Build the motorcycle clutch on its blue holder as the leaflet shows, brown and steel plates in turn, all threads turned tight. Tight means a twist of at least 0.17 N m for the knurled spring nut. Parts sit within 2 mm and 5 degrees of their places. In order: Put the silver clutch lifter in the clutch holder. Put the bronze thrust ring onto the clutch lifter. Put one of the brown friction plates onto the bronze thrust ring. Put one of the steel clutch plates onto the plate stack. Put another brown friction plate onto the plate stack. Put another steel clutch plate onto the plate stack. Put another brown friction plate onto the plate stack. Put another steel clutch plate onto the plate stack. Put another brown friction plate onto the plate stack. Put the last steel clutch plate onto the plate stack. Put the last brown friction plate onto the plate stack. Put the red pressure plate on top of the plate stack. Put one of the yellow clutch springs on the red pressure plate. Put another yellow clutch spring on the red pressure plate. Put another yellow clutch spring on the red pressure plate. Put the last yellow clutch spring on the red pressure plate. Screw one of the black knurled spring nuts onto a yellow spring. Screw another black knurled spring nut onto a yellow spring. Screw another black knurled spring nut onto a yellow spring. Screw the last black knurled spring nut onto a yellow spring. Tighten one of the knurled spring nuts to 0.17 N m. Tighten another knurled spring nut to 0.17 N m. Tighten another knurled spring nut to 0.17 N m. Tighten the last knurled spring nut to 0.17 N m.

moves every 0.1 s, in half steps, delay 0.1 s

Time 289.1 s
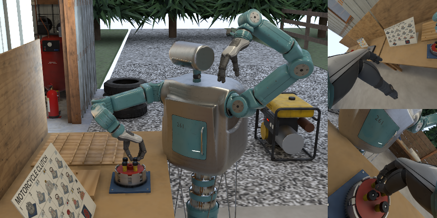C516 R467670640508600501599492512014t514530624i524559625m505559625e424631701 L557573601500600500563500578096t515512623i521394624m504394625e631567631

R500498500500534500500e483496537
R500498500498532499500
R500500500499524497500
R500500500501516498500
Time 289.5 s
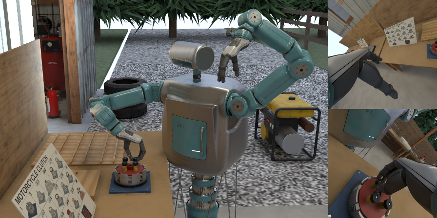C516 R467670640508600499599492488014t513531624i524559625m505560625e421631708 L557573601500600500563500578096t515512623i521394624m504394625e631567631

R501498498500512500500
R501498498500512500500
R501500498500512500500t506521493
R501500498500512500500
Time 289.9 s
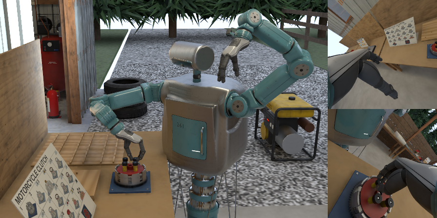C516 R467670640509600498597491478014t513531624i524559625m505560625e420631710 L557573601500600500563500578096t515512623i521394624m504394625e631567631

R500498500500520500500
R500498500500530500500
R501500498500534500500
R501500498498534499500e491488528
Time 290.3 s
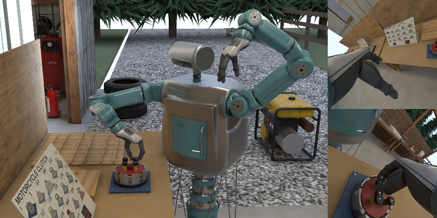C516 R467670640508600498593492464014t513531624i524559625m505560625e418630714 L557573601500600500563500578096t515512623i521394624m504394625e631567631

R500498500498532499500
R500498500500532500500t507522493
R501500498500534500500
R501500498500532500500
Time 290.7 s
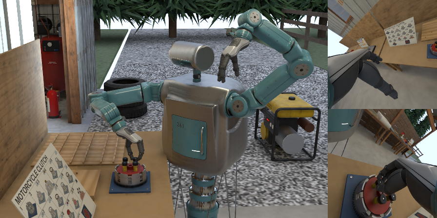C516 R467670640507600495582491443013t512531624i524558625m505560625e417628720 L557573601500600500563500578096t515512623i521394624m504394625e631567631

R500498500500520500500
R498498499500508500500t509522492
hold
hold
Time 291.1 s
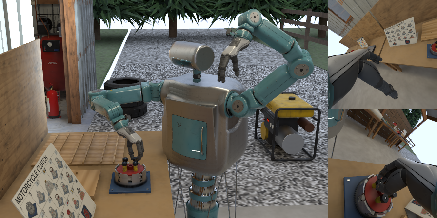C516 R468670640506600494573491432013t512531624i524558625m505560625e416627723 L557573601500600500563500578096t515512623i521394624m504394625e631567631

Rt507516495i498493497m500491496
Rt502505499i499497499m500497499
Rt500499500i500501500m500501500
Rt500499500i500501500m500501500
Rt500499500i500502500m500502500
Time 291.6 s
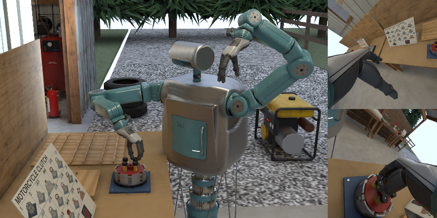C516 R467670640507600494573491432017t511529624i525559625m505562625e416628723 L557573601500600500563500578096t515512623i521394624m504394625e631567631

R500500500t500498500i500502500m500502500
Rt500496500i500504500m500504500
Ri500504500
Rt501499500i500504500m500503500
Rt503501500
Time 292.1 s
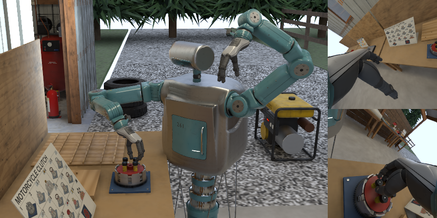C516 R467670640506600494572491432025t511525624i525565625m505566625e416627723 L557573601500600500563500578096t515512623i521394624m504394625e631567631

Ri499502500m501501500
hold
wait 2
R500490500500494500500t501500501
R500480500500486500500
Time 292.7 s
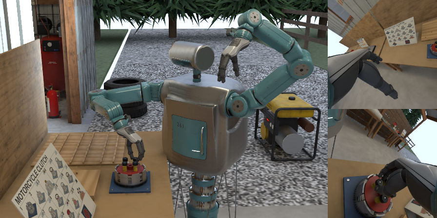C516 R467670640507600494573491432026t514526624i524567625m506567625e416627723 L557573601500600500563500578096t515512623i521394624m504394625e631567631

R500480500500480500500t501500500
R500488500500474500500
R500496500500468500500
R500500500500464500500
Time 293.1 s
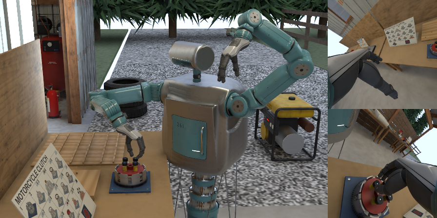C516 R467666640507600495583491445025t515526624i524567625m506567625e416627720 L557573601500600500563500578096t515512623i521394624m504394625e631567631

R499500497500462500500
R500500500500462500500
R500500500500464500500e510498466
R500500500500466500500
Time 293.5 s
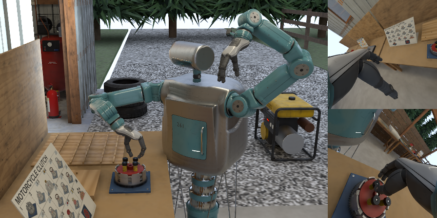C516 R467666640509600497595491470026t515526624i524567625m506567625e418629714 L557573601500600500563500578096t515512623i521394624m504394625e631567631

R501504498502474501500
R500510500502480501500
R500516500500486500500
R500520500500490500500
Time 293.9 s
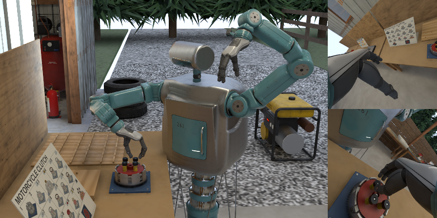C516 R467668640509600499599491487026t515526624i524567625m506567625e420629708 L557573601500600500563500578096t515512623i521394624m504394625e631567631

R500516500
hold
R500500500500500500500
hold
Rt500502500i500499501m500497500
Rt500505500i500497501m500495500
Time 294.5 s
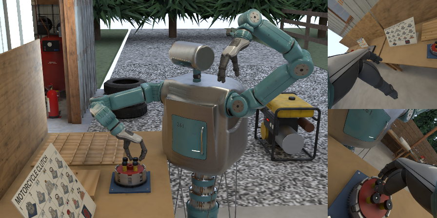C516 R468670640509600500599491491025t515526624i524567625m506567625e421631707 L557573601500600500563500578096t515512623i521394624m504394625e631567631

Ri500496500m500495500
Rt500499500i500494500m500495500
Rt500499500i500494500m500495500
Ri500495500m500499500
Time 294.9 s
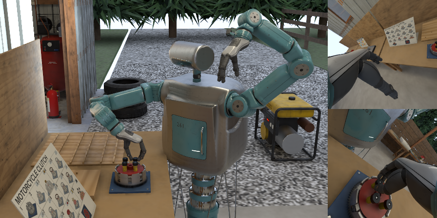C516 R467670640509600500599491491019t515528625i524562626m506561626e421631707 L557573601500600500563500578096t515512623i521394624m504394625e631567631

Ri500494500
Rt500506499i500497499m500496499
Rt501517495i499492497m499491496
Rt502523492i498490495m499488494
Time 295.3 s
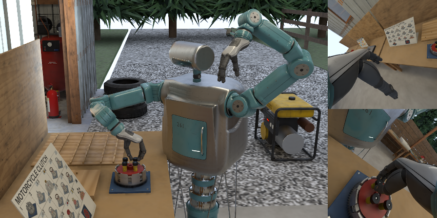C516 R468670640509600500599491491016t515528625i524558626m507560626e421631707 L557573601500600500563500578096t515512623i521394624m504394625e631567631

Rt502522493i498490496m499489495
Ri497489496m500489495
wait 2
R500500500500502500500
R498500499500514500500
R498500499500528500500
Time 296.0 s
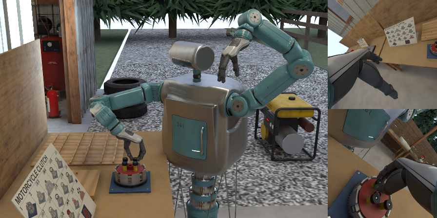C516 R468670640509600500599491489014t515529624i524558625m507559625e421631707 L557573601500600500563500578096t515512623i521394624m504394625e631567631

R500500500500536500500t503523492i498488495m499488495
R500500500500538500500t504526491i498487495m498486494e486492536
R498500499500538500500t506529489i497486494m498484492
R498500499498536499500t507530488
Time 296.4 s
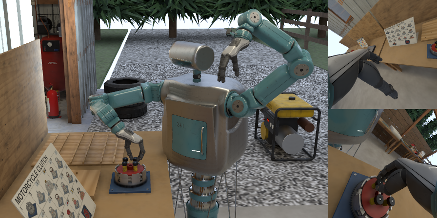C516 R468670640508600498593492465013t511530624i525556625m506560626e419630713 L557573601500600500563500578096t515512623i521394624m504394625e631567631

R498500499498536499500t509530488
R498500499500536500500m499483491
R499498497500528500500
R499498497500518500500t512529488m499482491
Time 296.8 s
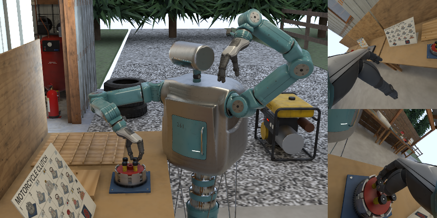C516 R468670640507600495582491443012t509531623i524556625m506560626e417629719 L557573601500600500563500578096t515512623i521394624m504394625e631567631

R499498497500514500500
R499498497500514500500
R499500497499514502500t514529489i497486494m501484492
R499500497499514502500
